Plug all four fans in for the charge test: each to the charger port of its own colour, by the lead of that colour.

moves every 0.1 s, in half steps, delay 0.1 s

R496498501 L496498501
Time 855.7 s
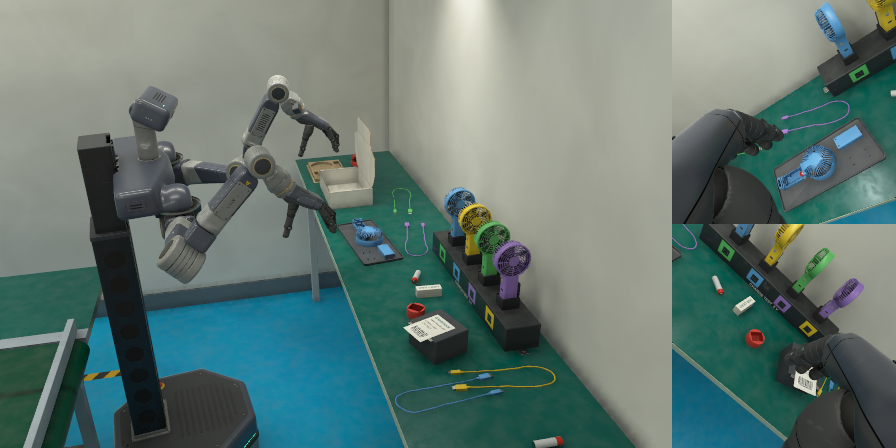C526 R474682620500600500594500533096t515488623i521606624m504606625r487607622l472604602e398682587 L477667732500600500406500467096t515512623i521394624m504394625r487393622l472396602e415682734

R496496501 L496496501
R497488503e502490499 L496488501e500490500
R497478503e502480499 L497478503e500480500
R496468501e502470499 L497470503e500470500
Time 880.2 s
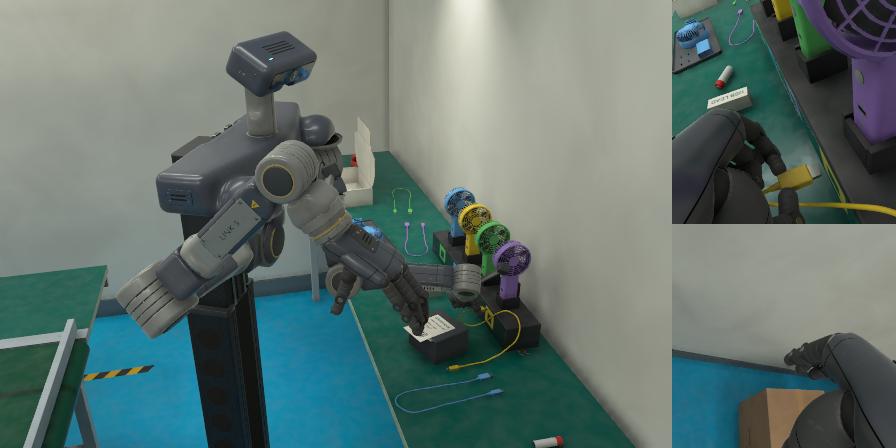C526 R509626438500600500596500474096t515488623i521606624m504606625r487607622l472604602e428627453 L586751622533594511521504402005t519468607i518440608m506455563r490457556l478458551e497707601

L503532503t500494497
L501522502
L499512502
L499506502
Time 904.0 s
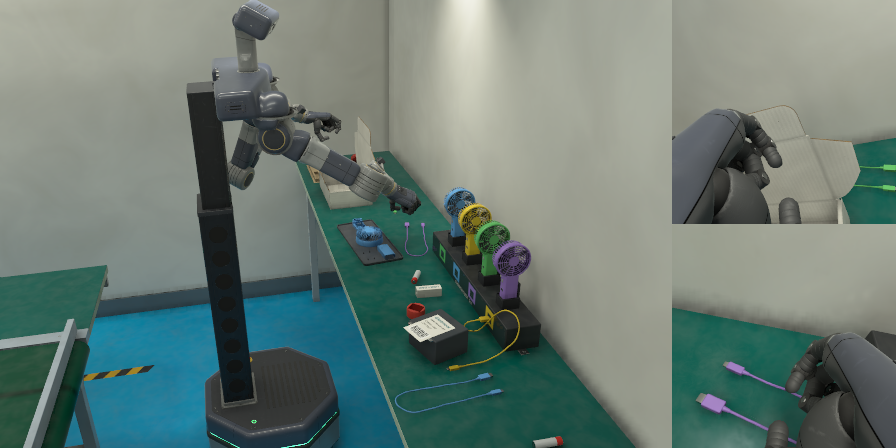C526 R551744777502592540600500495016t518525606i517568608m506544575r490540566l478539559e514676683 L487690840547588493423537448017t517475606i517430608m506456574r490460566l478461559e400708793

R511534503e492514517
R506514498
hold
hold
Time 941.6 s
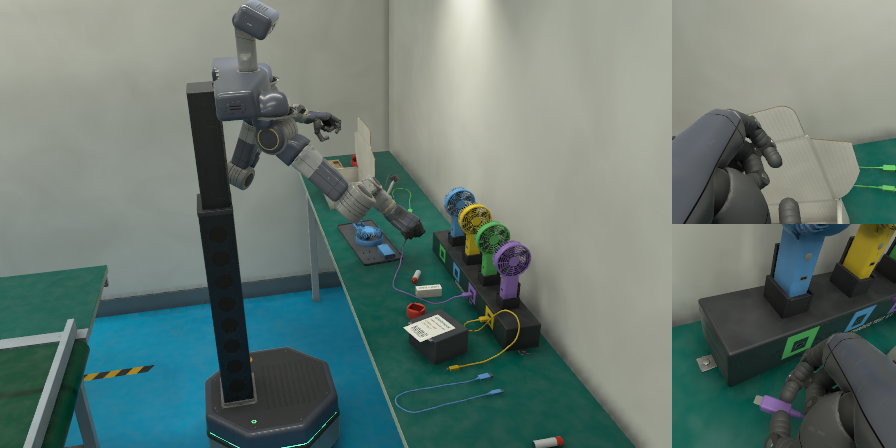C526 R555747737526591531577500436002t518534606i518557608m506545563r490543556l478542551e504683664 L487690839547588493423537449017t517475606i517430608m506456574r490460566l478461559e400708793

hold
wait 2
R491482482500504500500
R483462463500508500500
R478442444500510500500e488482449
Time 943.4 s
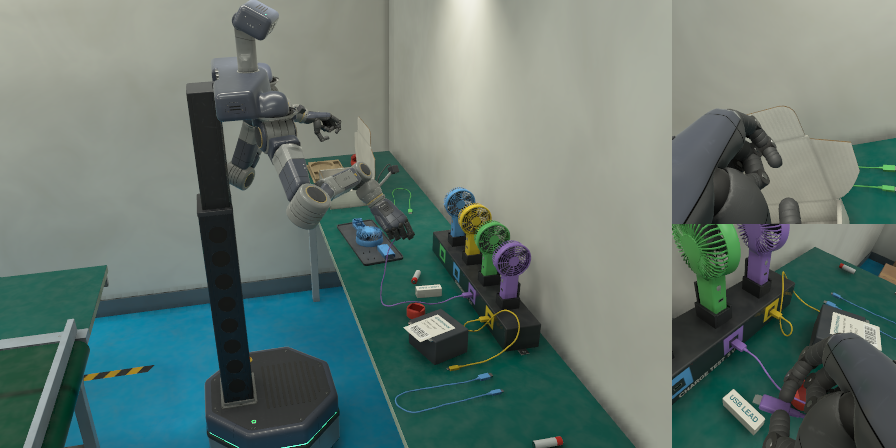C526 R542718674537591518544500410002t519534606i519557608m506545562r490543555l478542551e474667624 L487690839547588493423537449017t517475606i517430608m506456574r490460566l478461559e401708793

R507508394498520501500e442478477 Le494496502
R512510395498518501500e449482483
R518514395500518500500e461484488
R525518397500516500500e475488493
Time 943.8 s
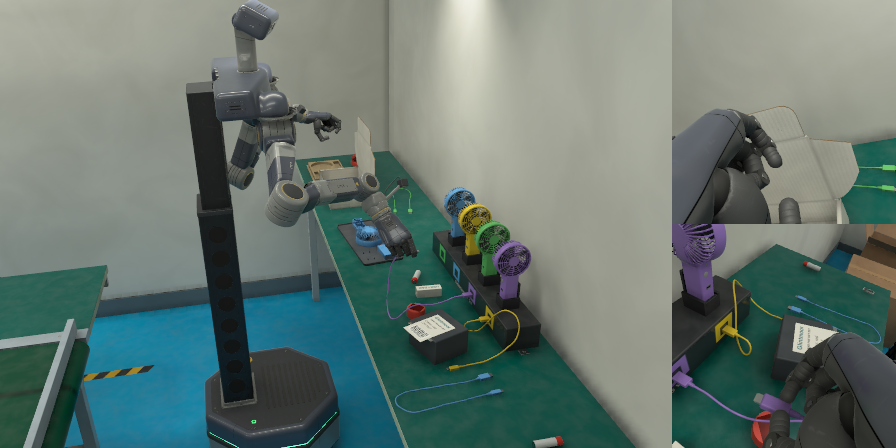C526 R544721651539591513531500405002t519534606i519557608m506545562r490543555l478542551e461662618 L487690839547588493423537449017t517475606i517430608m506456574r490460566l478461559e400708794

R535520403500514500500t499504497e491494496
R547522408500512500500t500506497i502491495e508498500
R557524417498508499500t500507496i502490494e528502504
R570526430498506499500t500509495i502488493e546504510
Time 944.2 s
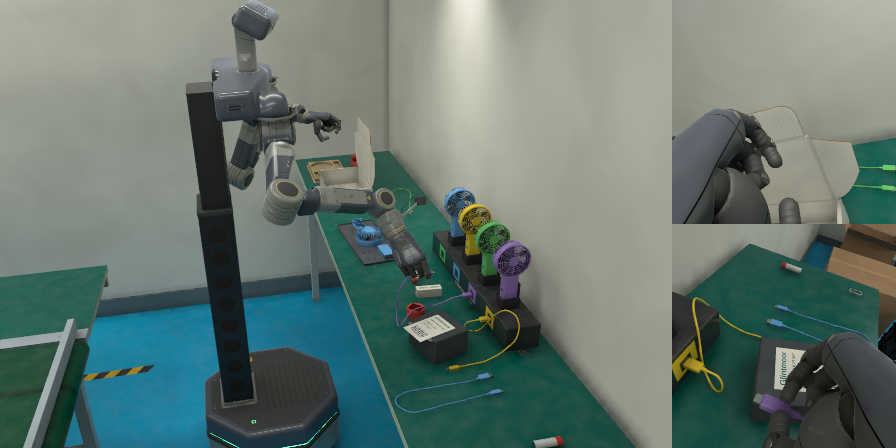C526 R553726629540591509521501402002t519534606i519557608m506545562r490543555l478542551e458660617 L487690839547588493423537449017t517475606i517430608m506456574r490460566l478461559e400708794

R579528442t500510494i502487492e561508516
R577526457t500511493i502486491e562508520
R567520473e558508521
R551514483500498500500e547506518
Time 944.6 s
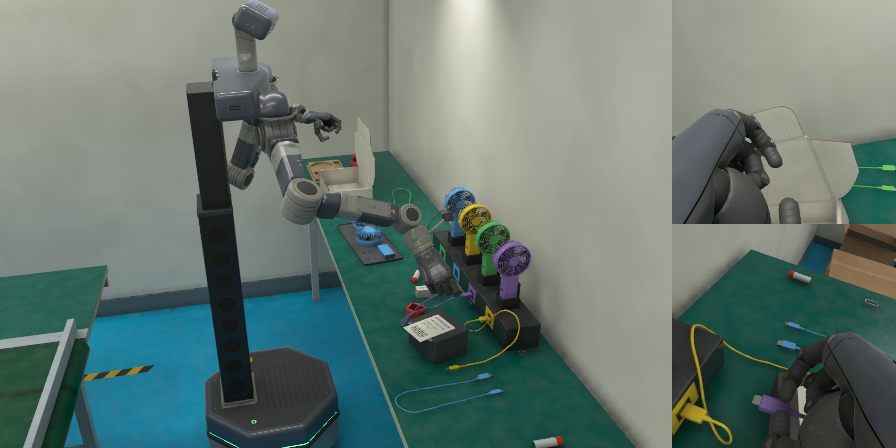C526 R570732617540591508519500402002t519534606i520556608m506545562r490543555l478542551e470662620 L487690839546588493423537449017t517475606i517430608m506456574r490460566l478461559e400708793

R537510490e534506515
R517502495e519502509
R502500501499500498500t500510494i503488492
R499498502t499505496i501492495
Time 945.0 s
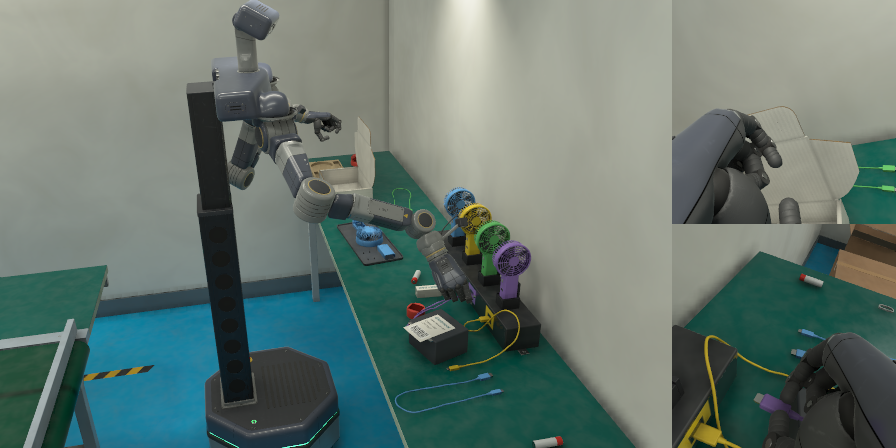C526 R577734614540591508520500402002t519533607i518556608m506545562r490543555l478542551e477662623 L487690839547588493423537449017t517475606i517430608m506456574r490460566l478461559e400708793

Rt499504497i501493496
hold
hold
R497498503
hold
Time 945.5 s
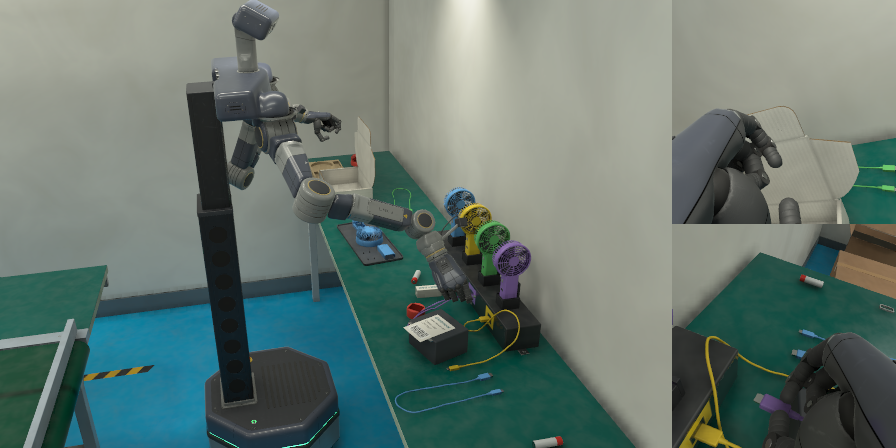C526 R577734614540591508520500402002t519533607i518556608m506545562r490543555l478542551e477663624 L487690839547588493423537449017t517475606i517430608m506456574r490460566l478461559e400708793

R497498503
hold
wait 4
R506498507498498499500
R514498513494496500500
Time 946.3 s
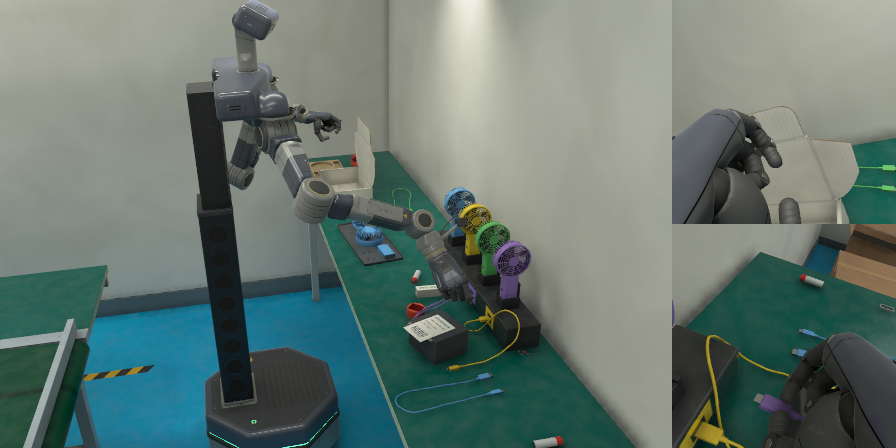C526 R577734615540591508520500402002t519533607i518556608m506545562r490543555l478542551e478663624 L487690839547588493423537449017t517475606i517430608m506456574r490460566l478461559e400708793

R523500521491494498500
R529500523491494498500
R534500524495494497500
R533500522498496499500e535498519
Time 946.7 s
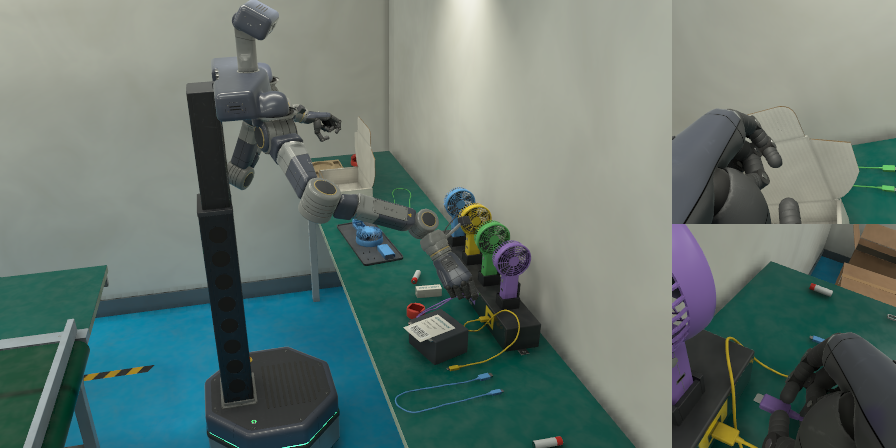C526 R582735618541591505524495403002t519533607i518556608m506545562r490543555l478542551e482664626 L487690839547588493423537449017t517475606i517430608m506456574r490460566l478461559e400708793

R528500517
R522498510
R514498506
R509498504
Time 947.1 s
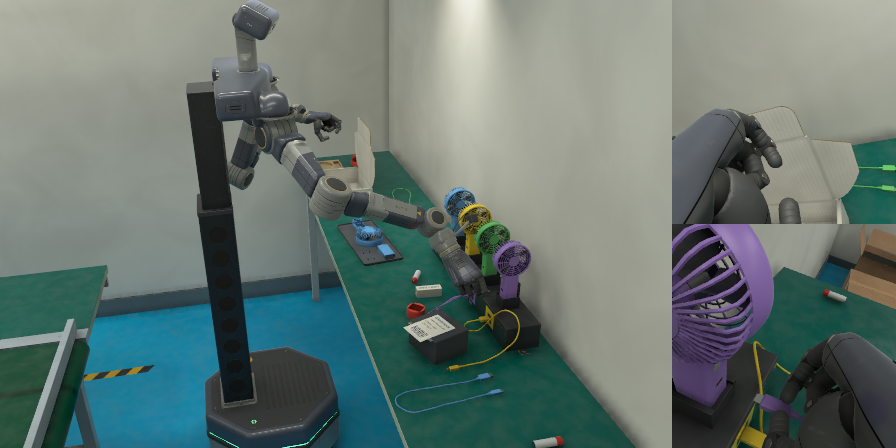C526 R589735622541591505526494404002t519533607i518556608m506545562r490543555l478542551e489664630 L487690839547588493423537449017t517475606i517430608m506456574r490460566l478461559e400708793

R503498503499500498500
hold
R498498501
hold
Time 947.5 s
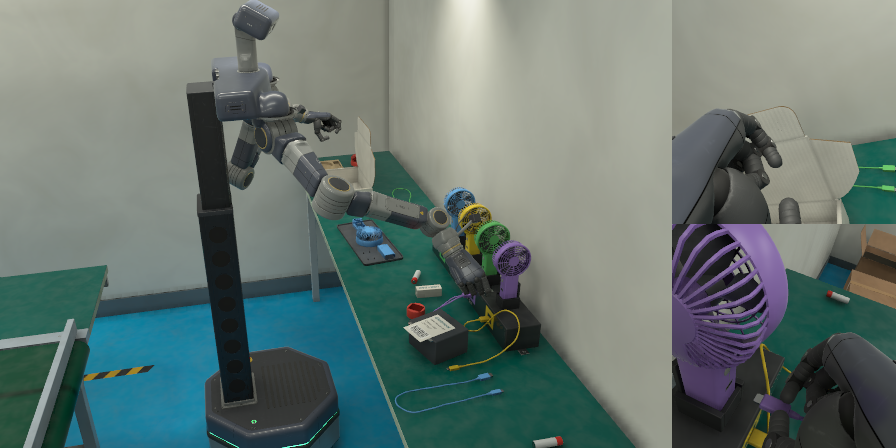C526 R590735622542591505526493404002t519533607i518556608m506545562r490543555l478542551e490664631 L487690839547588493423537449017t517475606i517430608m506456574r490460566l478461559e400708793

hold
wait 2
R509498504501500502500
R523498506501502502500
R525498507
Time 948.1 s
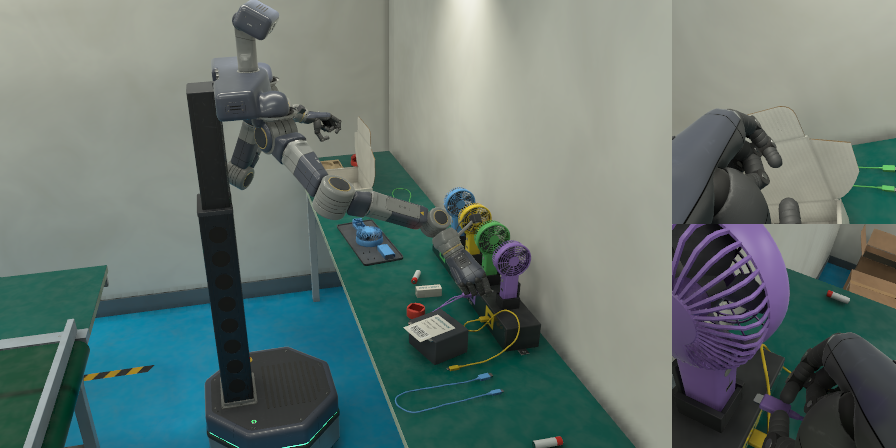C526 R591735622541591505526494404002t519533607i518556608m506545562r490543555l478542551e491664632 L487690839547588493423537449017t517475606i517430608m506456574r490460566l478461559e400708793

R519498507
hold
R501496502
hold
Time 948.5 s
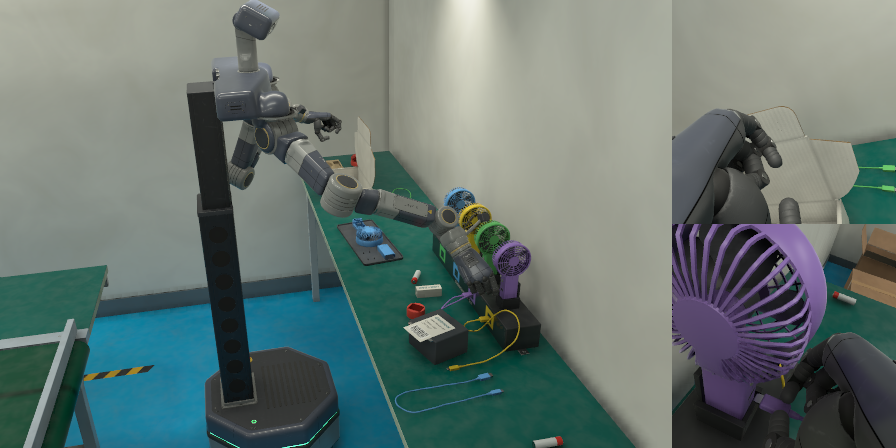C526 R596735623541591505525494403002t519533607i518556608m506545562r490543555l478542551e495664635 L487690839547588493423537449017t517475606i517430608m506456574r490460566l478461559e400708793

hold
hold
hold
R501498502t498504497
R502498501
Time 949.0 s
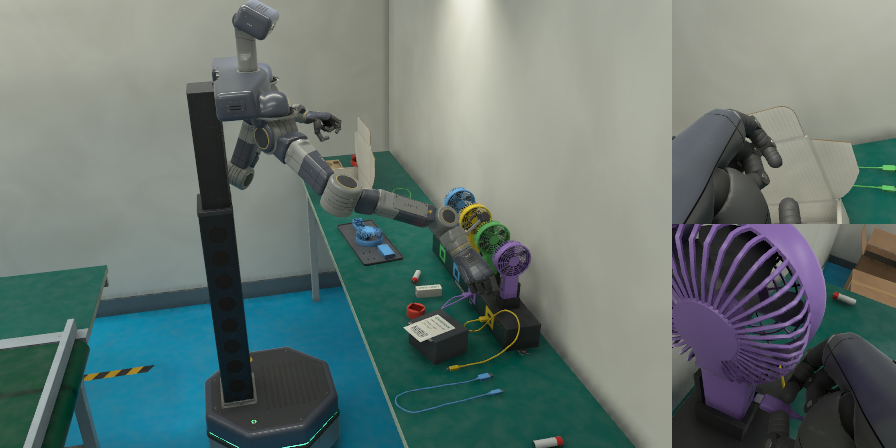C526 R596735623541591505525494403002t519533607i518556608m506545562r490543555l478542551e495664635 L487690839547588493423537449017t517475606i517430608m506456574r490460566l478461559e400708793

R504498501
R502498501
R502498501
R503498503
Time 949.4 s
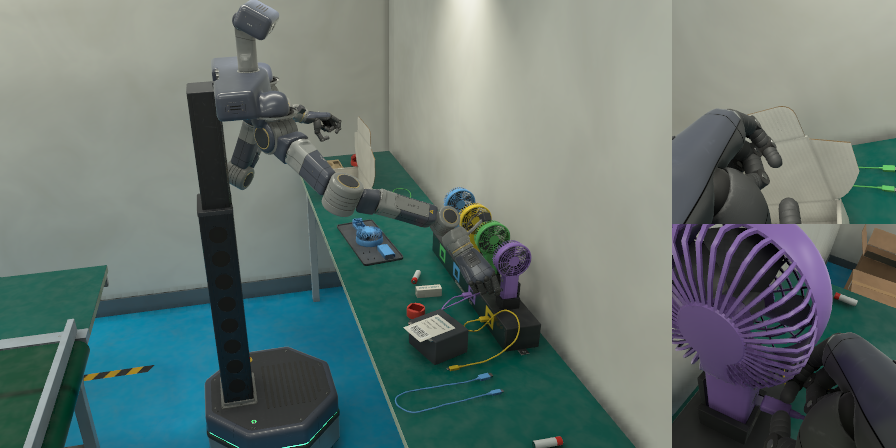C526 R597735623541591505525494403002t518533607i518557608m506545562r490543555l478542551e496664636 L487690839547588493423537449017t517475606i517430608m506456574r490460566l478461559e400708793

hold
R499498504500498500500i502492495
R499498502
hold
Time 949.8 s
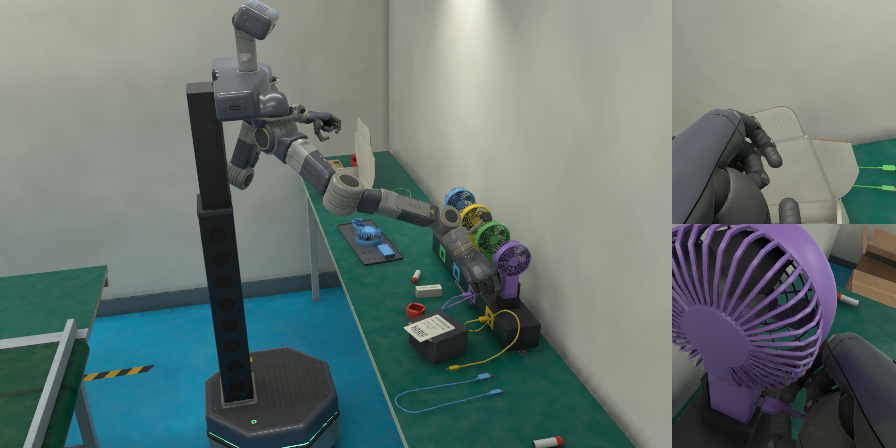C526 R598735624541591505525494403002t517534606i518557608m506545562r490543555l478542551e496664636 L487690839547588493423537449017t517475606i517430608m506456574r490460566l478461559e400708793

hold
R496498501i501493496
R494498500
R489498499e496494493
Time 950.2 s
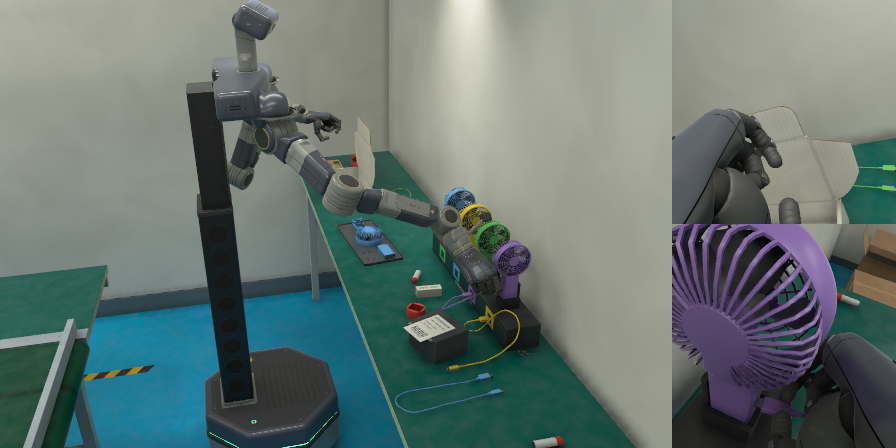C526 R597735624541591505526494404002t517534606i519557608m506545562r490543555l478542551e496664636 L487690839547588493423537449017t517475606i517430608m506456574r490460566l478461559e400708793

R485498498
R489498497
R493498498
hold
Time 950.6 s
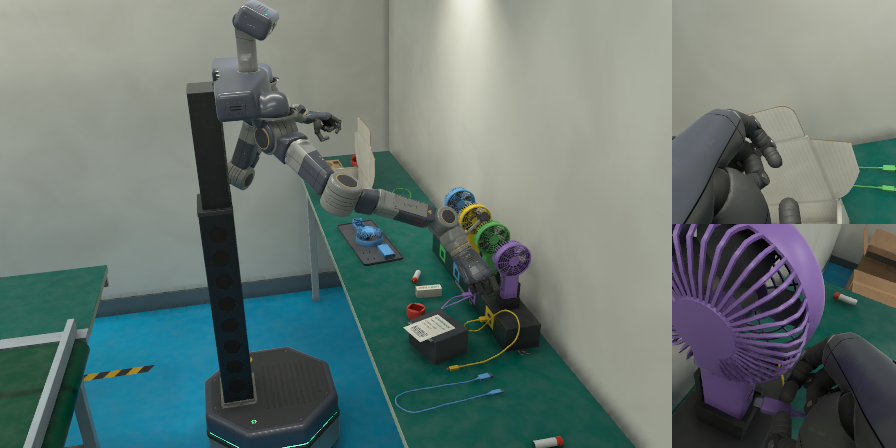C526 R596735623541591505525494403002t517534606i519557608m506545562r490543555l478542551e495664635 L487690839547588493423537449017t517475606i517430608m506456574r490460566l478461559e400708794

hold
R489498499
R476496496
R460490493
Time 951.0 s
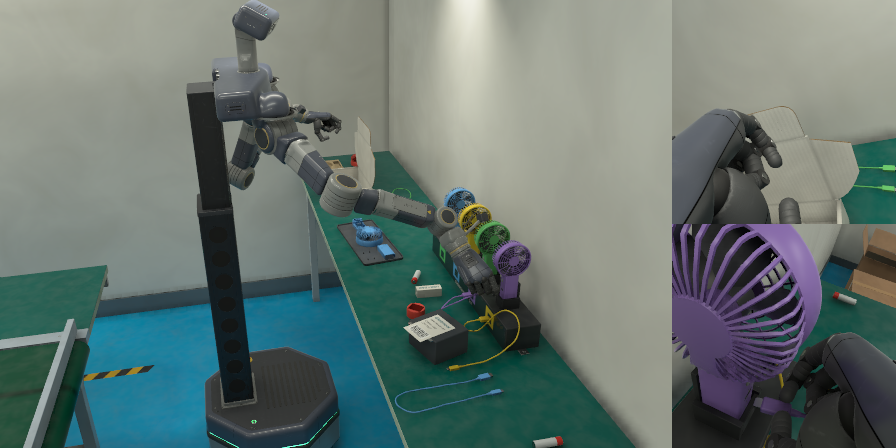C526 R595735623541591505525494403002t517534606i519557608m506545562r490543555l478542551e494664634 L487690839547588493423537449017t517475606i517430608m506456574r490460566l478461559e400708794

R449482490t501503498
R443474489e450484462
R445468491e455478465
R456472492t501504497i501492495
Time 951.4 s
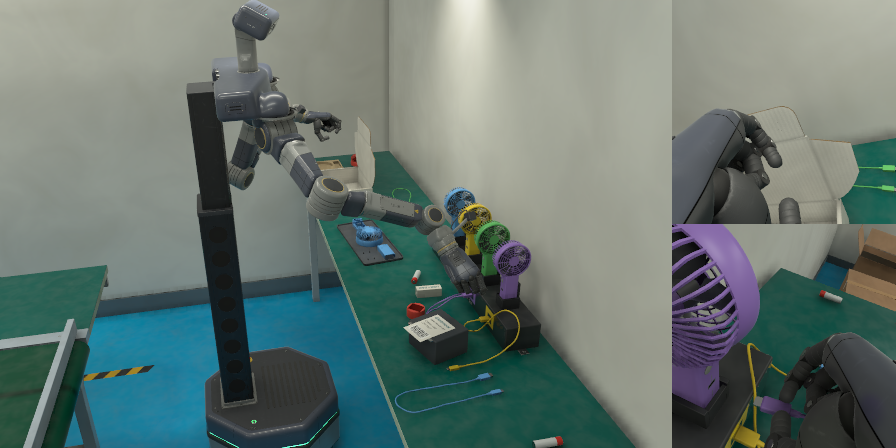C526 R585732621541591505525494403002t518534606i519557608m506545562r490543555l478542551e485662627 L487690839547588493423537449017t517475606i517430608m506456574r490460566l478461559e400708793

R472480496t501506496i501491494
R485488500t500504497i501492495
Ri501493496
hold
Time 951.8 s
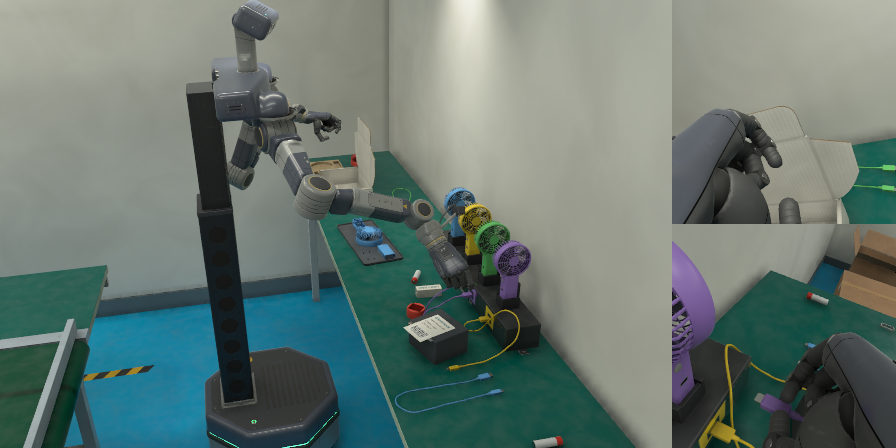C526 R578728620541591505525494403002t519533606i519556608m506545562r490543555l478542551e478660623 L487690839547588493423537449017t517475606i517430608m506456574r490460566l478461559e400708794

R498498501
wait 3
R498498501
hold
hold
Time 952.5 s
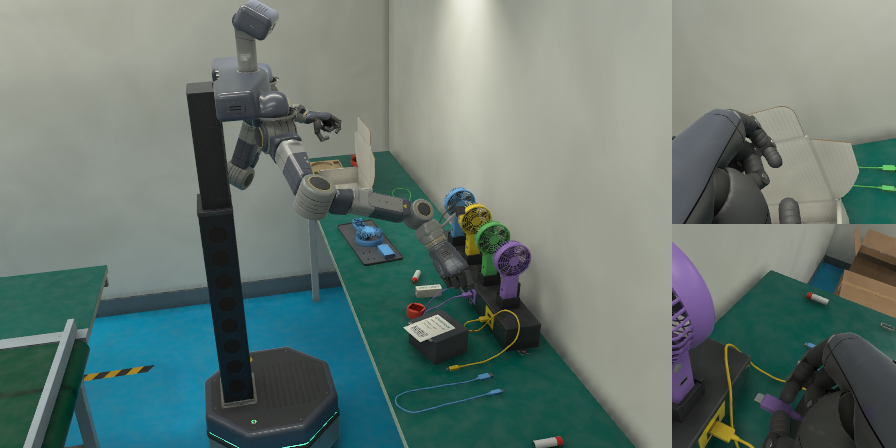C526 R578728619541591505525494403002t519533606i518557608m506545562r490543555l478542551e478660623 L487690839547588493423537449017t517475606i517430608m506456574r490460566l478461559e400708794

hold
R480484510
R460472520
R433482534e455494482
R411502546t500505497i502492495e443504483
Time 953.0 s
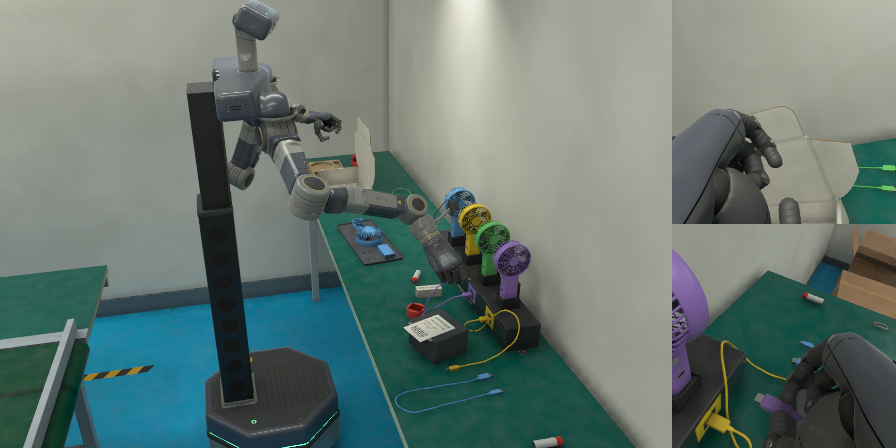C526 R573724622541591505525494403002t519533606i518557608m506545562r490543555l478542551e475659621 L487690839547588493423537449017t517475606i517430608m506456574r490460566l478461559e400708794

R402516551t500507496i502490494e438516488
R402526551t500508495i502489493e440522494
R407536552t500509494i502488492e444528499
R408542551t500511494i503487492e447530505
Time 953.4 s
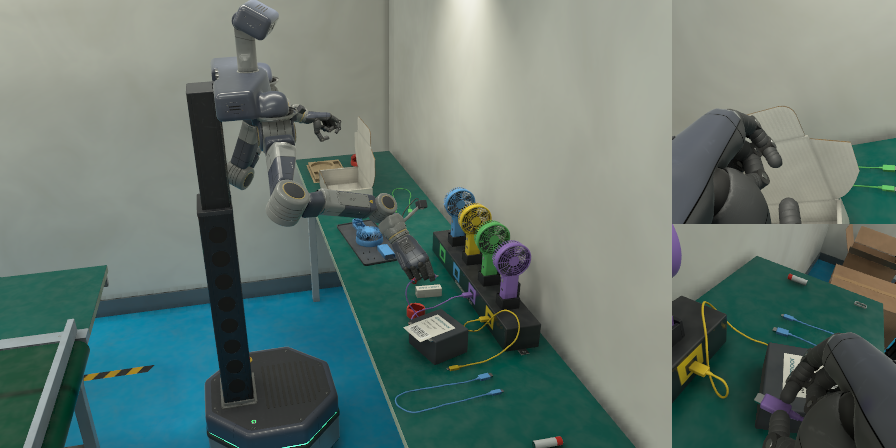C526 R550730635541591505525493403002t519533606i519556608m506545562r490543555l478542551e458663619 L487690839547588493423537449017t517475606i517430608m506456574r490460566l478461559e400708794

R410546549t500512493i503486491e448532508
R415550545t500507496i501490494e453532511
R427552537t500506496i502491495e464528512
R444550529t499504497i501493496
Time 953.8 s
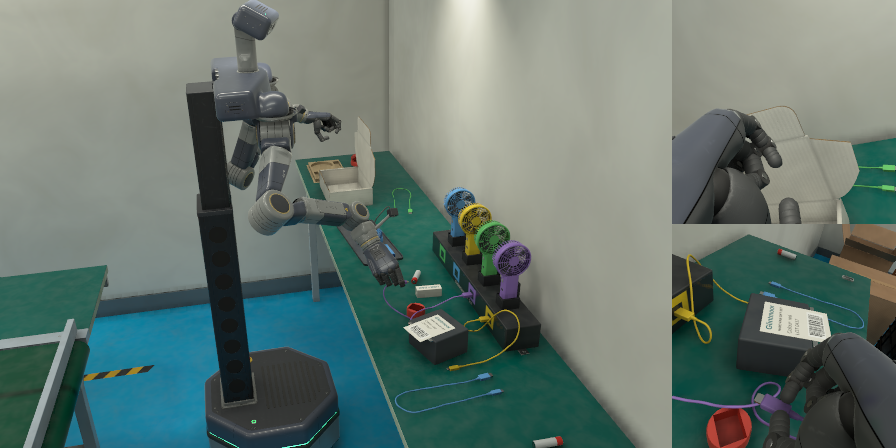C526 R532741644541591505525494403002t519533607i519556608m506545562r490543555l478542551e448670621 L487690839547588493423537449017t517475606i517430608m506456574r490460566l478461559e400708793

R464544519
R480536510
R491520505
hold
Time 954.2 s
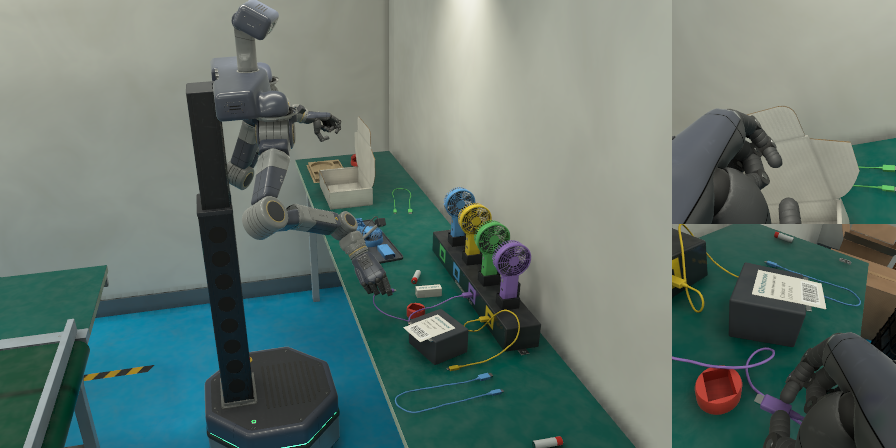C526 R527748647541591505525494404002t519533607i518557608m506545562r490543555l478542551e446674623 L487690839547588493423537449017t517475606i517430608m506456574r490460566l478461559e400708793

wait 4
R500500500
hold
hold
hold
R498508501
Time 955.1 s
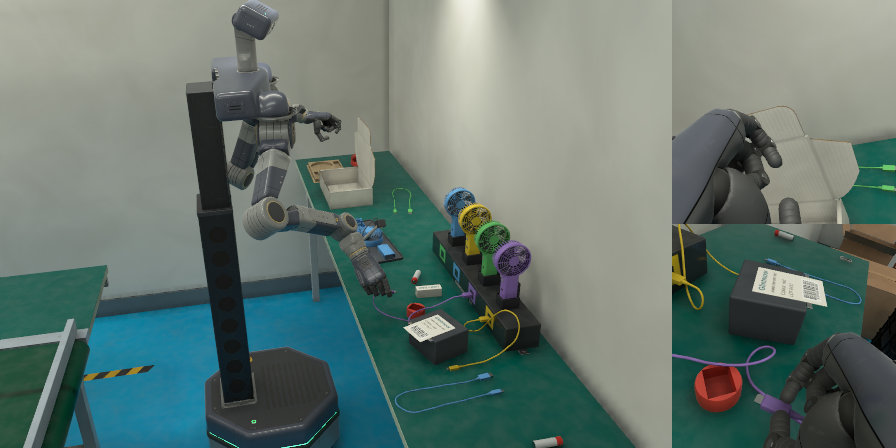C526 R527749647541591505525494404002t519533607i518557608m506545562r490543555l478542551e446674623 L487690839547588493423537449017t517475606i517430608m506456574r490460566l478461559e400708793

R498520501
R500532500
R500538500e510514507
R499540502
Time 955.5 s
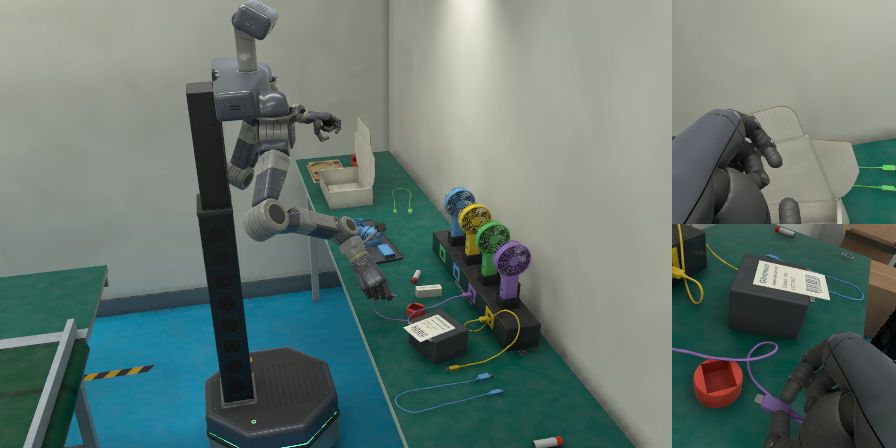C526 R527753647541591505525494403002t519533607i518557608m506545562r490543555l478542551e446676624 L487690839547588493423537449017t517475606i517430608m506456574r490460566l478461559e400708793

R499540502
R498534501
R498526501
R498520501
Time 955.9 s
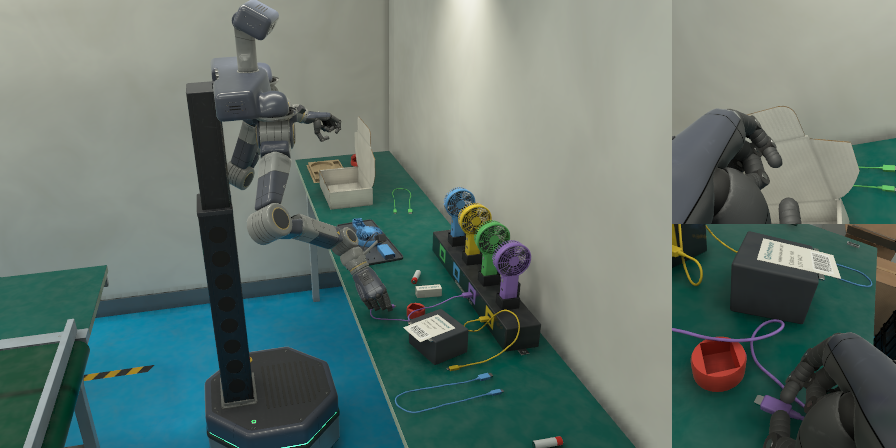C526 R527762647541591505526494404002t519533607i518557608m506545562r490543555l478542551e448680626 L487690839547588493423537449017t517475606i517430608m506456574r490460566l478461559e400708793

R498516501
R500512500
R500510500t500503498i501495497
Rt500501499i500498499
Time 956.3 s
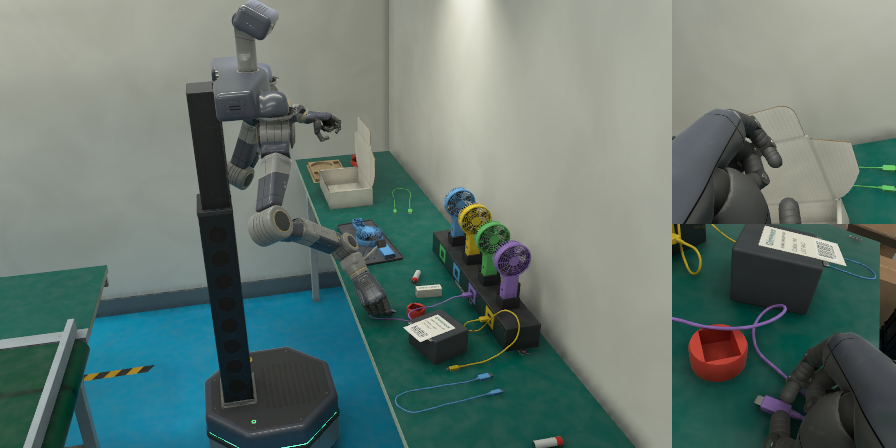C526 R527766647541591505526494404002t519533607i518557608m506545562r490543555l478542551e448682628 L487690839547588493423537449017t517475606i517430608m506456574r490460566l478461559e400708793

Rt500499500i500501500
Rt500497500i500502500
Rt500496501i500504500
Rt500495501i500504500
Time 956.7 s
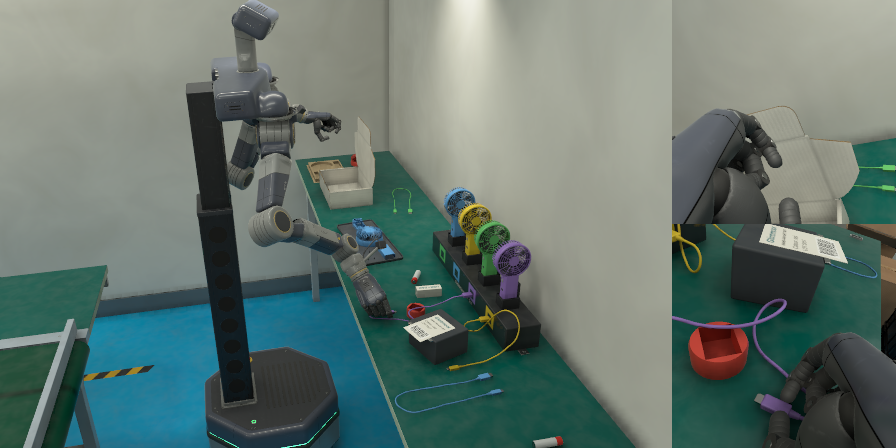C526 R527766647541591505525494404004t519532607i518558608m506545562r490543555l478542551e448682628 L487690839547588493423537449017t517475606i517430608m506456574r490460566l478461559e400708793

Rt499492500i499510500m500499505r500498504l500499504
Rt498494499m500499506l500499503
Rt499498499m500500506r500498507l501498506
Rt499501500m500500506l500500503
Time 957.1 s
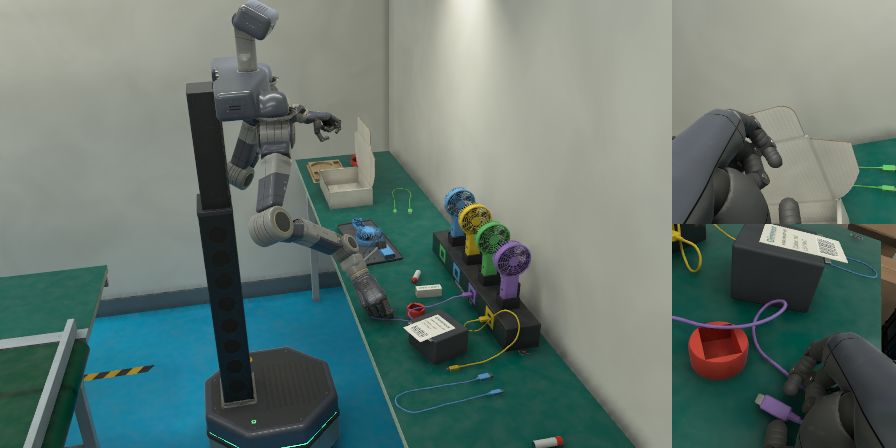C526 R527766647541591505525494404017t518524607i518568608m506544567r490541559l478541554e448682628 L487690839547588493423537449017t517475606i517430608m506456574r490460566l478461559e400708793

R498496501m500500505r500500502l500500503
R498488501m500499504r500500502l500500502
R496476499r500499503
R487462498m500500501e493474483
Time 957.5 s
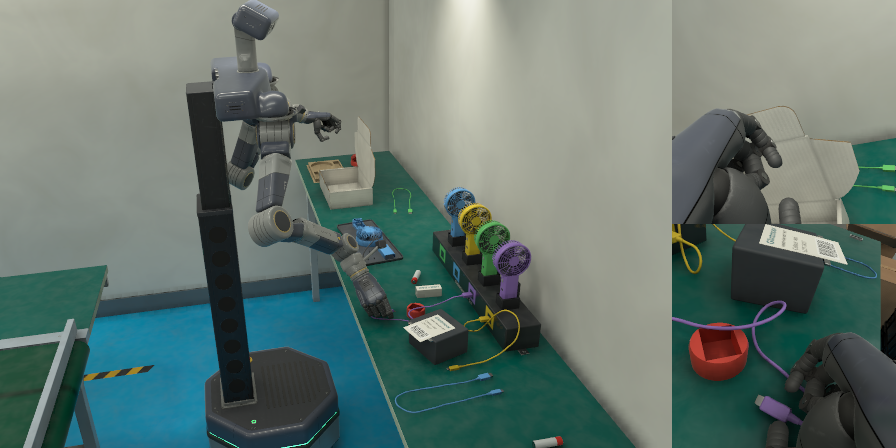C526 R527765647541591505526494404016t517525607i517569608m506544573r490541563l478540557e448682628 L487690839547588493423537449017t517475606i517430608m506456574r490460566l478461559e400708793

R476452494m500500501l501500501
R469452492e482458474
R462458490e496448470
R464468491l500499501e495454476
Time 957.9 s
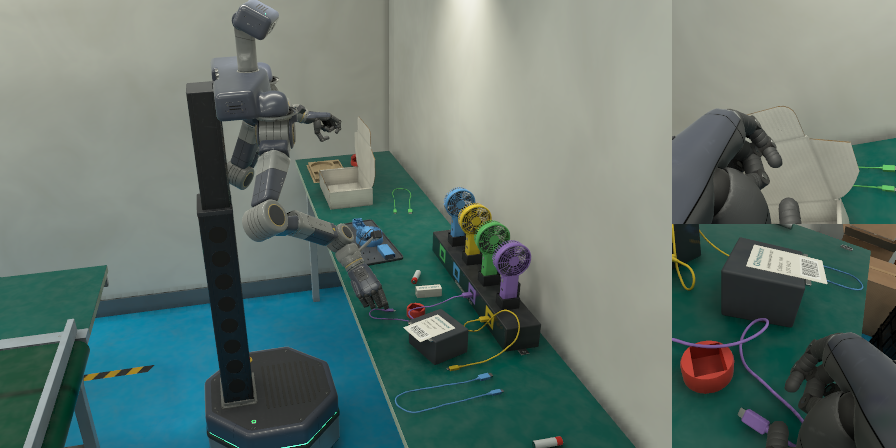C526 R522755646541591505525494403016t517525607i517569608m506543574r490540566l479540559e445672622 L487690839547588493423537449017t517475606i517430608m506456574r490460566l478461559e400708794

R473480493
R484490496501500502500
hold
hold
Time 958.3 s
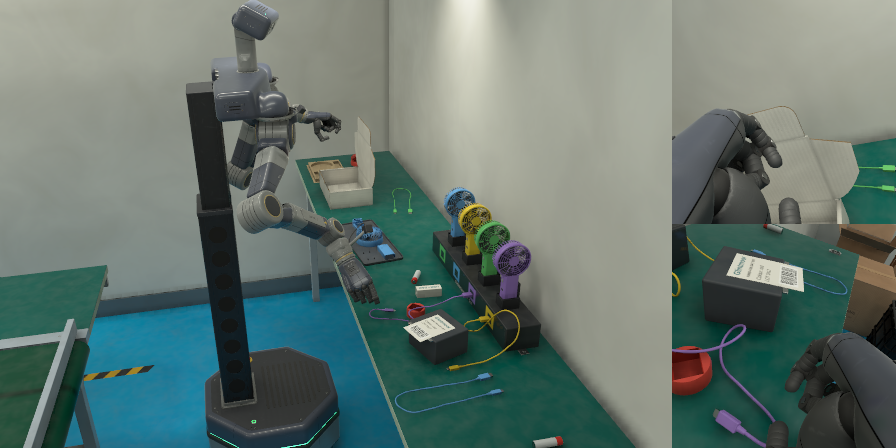C526 R517751644540591505525494403016t517525607i517569608m506543574r490540566l479539560e443668620 L487690839547588493423537449017t517475606i517430608m506456574r490460566l478461559e400708794

hold
hold
R506502507501508498500t500504500i500495500
R512508513503516497500t500505500
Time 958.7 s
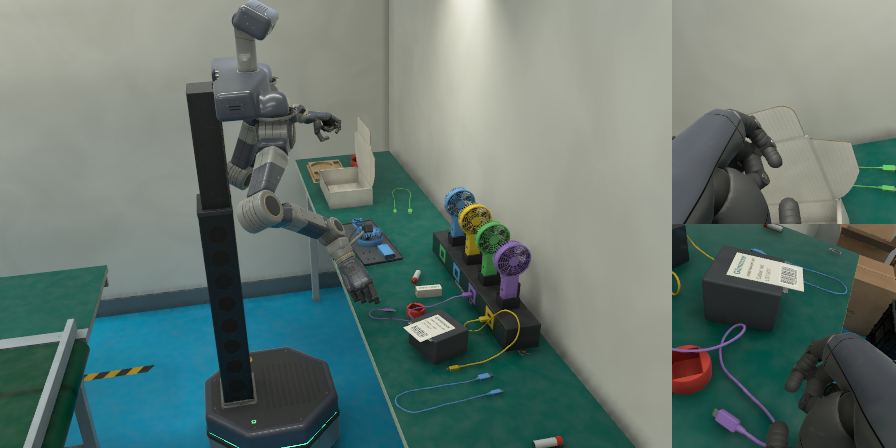C526 R517751644540591505525494403016t517525607i517569608m506543574r490540566l479539560e443668620 L487690839547588493423537449017t517475606i517430608m506456574r490460566l478461559e400708794

R519514524505522496500i500494500
R525518530507524496500i500495500
R528524532505522496500
R527530530504518499500t500502499i500498499
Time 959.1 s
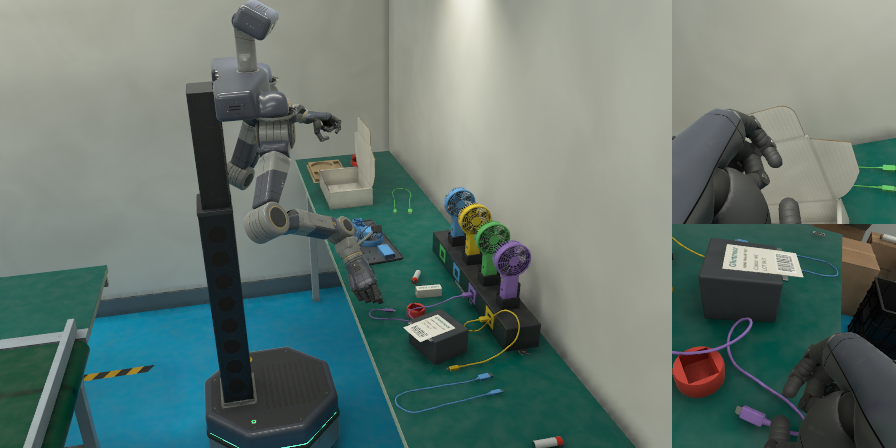C526 R522755649543590502509498400007t517530607i518562608m506543574r490540566l479539560e446678625 L487690839547588493423537449017t517475606i517430608m506456574r490460566l478461559e400708794

R519530524t500503499
R511526516t500499499i500498499e519518515
R504520505t501503498i501494497m500500498r500501499l500500498
R501518502t500501500i500498499m500501500r500501500l501500500
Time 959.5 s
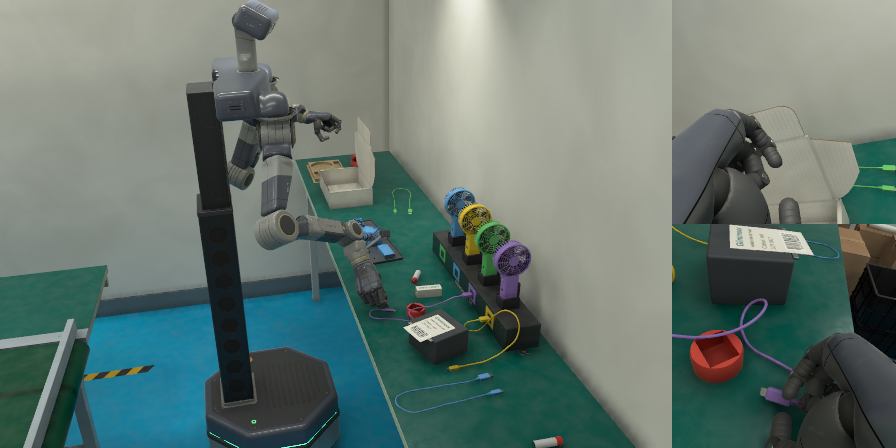C526 R526761654543590500503499400005t517532606i518560608m506543574r490540566l479539560e451687632 L487690839547588493423537449017t517475606i517430608m506456574r490460566l478461559e400708793

R498514501t501507498i501495498m500500498r500500498l500501498
R498510501t500500502i499503502m500500501r500500501l500500501
R498508501t500499501
R498506501
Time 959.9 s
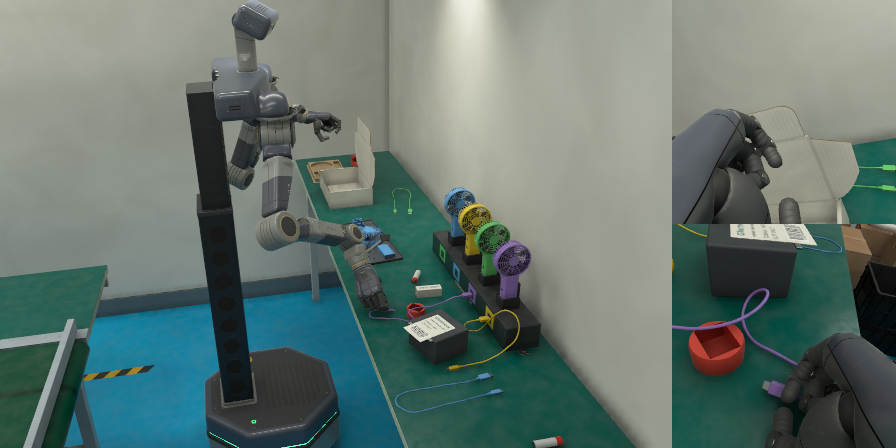C526 R526764654544590500503499400000t518535606i518558607m506543573r490540565l479539559e452688633 L487690839547588493423537449017t517475606i517430608m506456574r490460566l478461559e400708793

R499504496i500502501
R498502494
R498502492
R498502494i499502500
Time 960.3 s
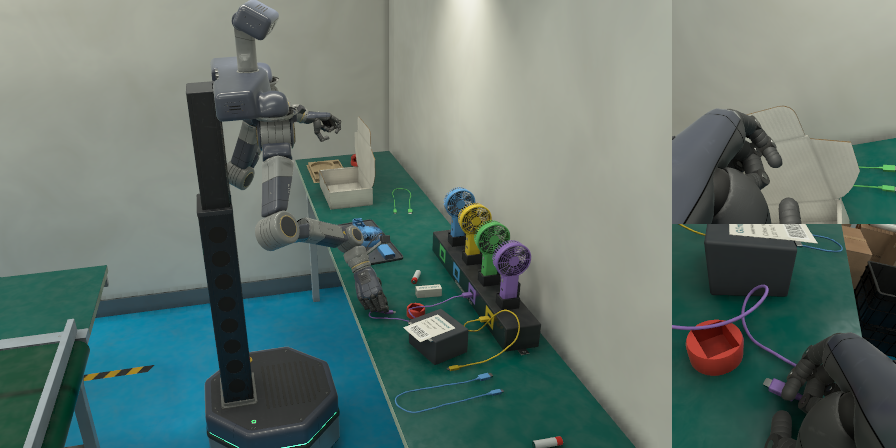C526 R526765653544590501503499400003t518534606i518560608m506543574r490540566l478539560e452688633 L487690839547588493423537449017t517475606i517430608m506456574r490460566l478461559e400708793

R500502492
R500502492i499502501
R499504488
R498504486
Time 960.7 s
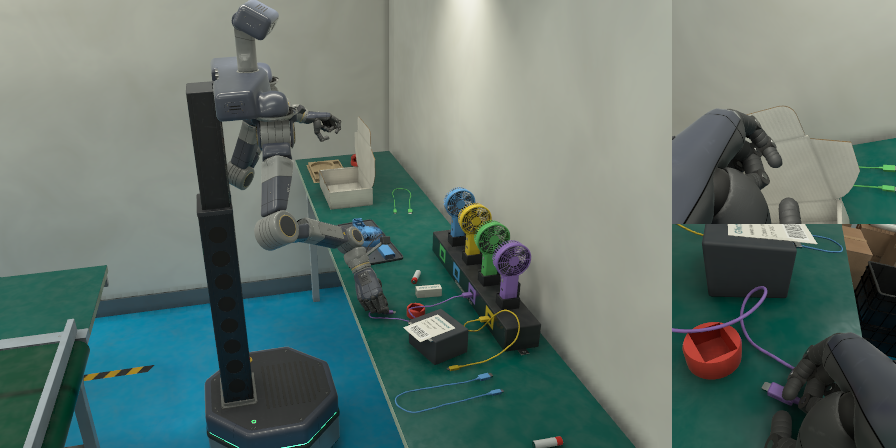C526 R526765652544590501503499400003t518534606i518560607m506543574r490540566l478539560e451688632 L487690839547588493423537449017t517475606i517430608m506456574r490460566l478461559e400708793

R499504484i499503502
R499506484i499504503
R499508488
R497510490
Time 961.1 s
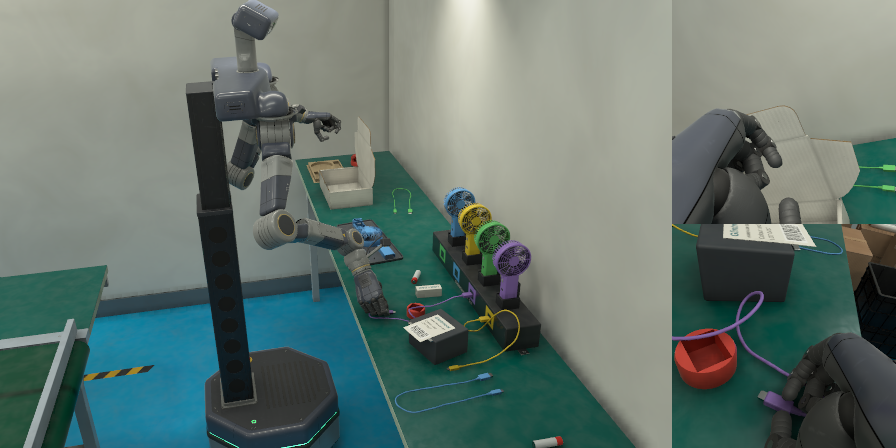C526 R526766649544590500503499400003t518534606i518559606m506543574r490540566l478539560e451686631 L487690839547588493423537449017t517475606i517430608m506456574r490460566l478461559e400708793

R498510492502500499500i499505504
R498512494
R500512500
R501508502i500501501
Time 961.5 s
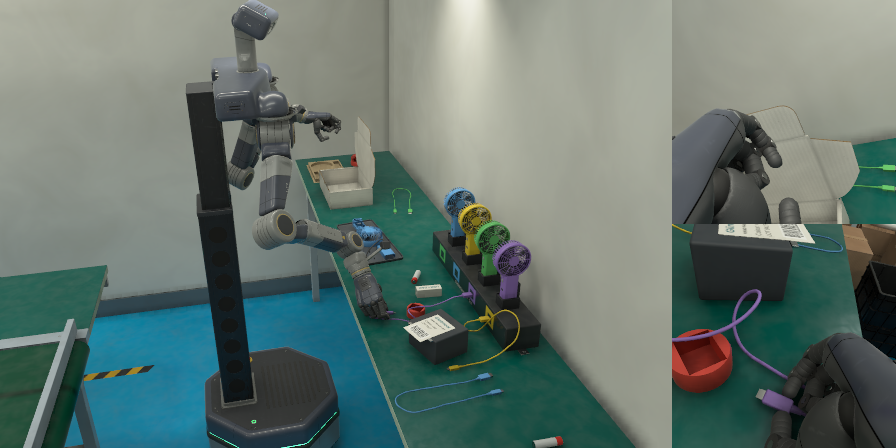C526 R526767647544590501503499400004t518533606i518562608m506543574r490540566l478539560e450686631 L487690839547588493423537449017t517475606i517430608m506456574r490460566l478461559e400708793

R501512502
R501514502i499500501
hold
Rt500502500i500498500
Rt500506498i501494498m500500497r500500497l501501498
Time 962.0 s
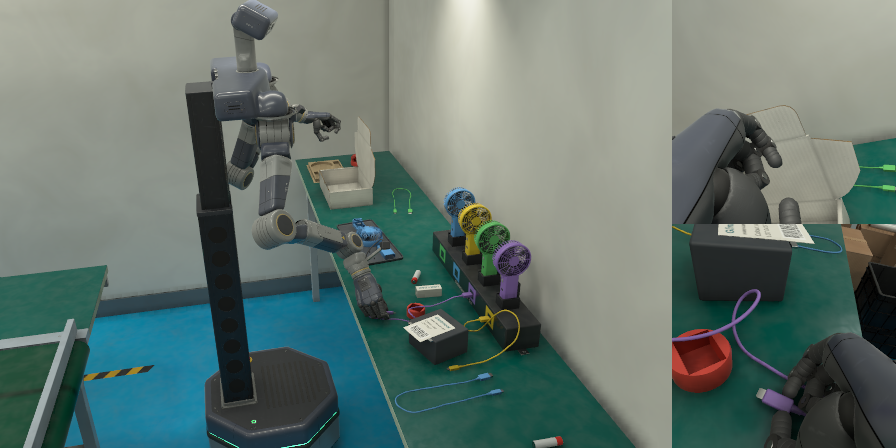C526 R526767647544590500503499400004t518533606i518562608m506543574r490540566l478539560e450687631 L486690840547588493423537449017t517475606i517430608m506456574r490460566l478461559e400708793

Rt501509496i502491496
hold
R499502502t500505498i501494498
R499494502t499500501i499499500m500500502r500500502l500499501e503494495
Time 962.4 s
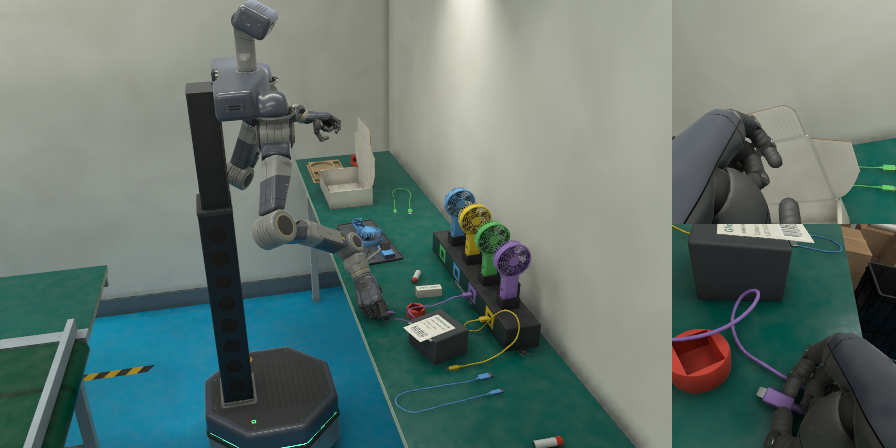C526 R526767647544590500503499400000t519536604i519560606m506543571r490541563l479540558e450687631 L487690839547588493423537449017t517475606i517430608m506456574r490460566l478461559e400708793

R501484502t499496502i499502501m500500503l500500502e504490493
R501478502t499496502i499502501l500500502
R497480505t499496501r500500501l500500501
R496486509t500499500
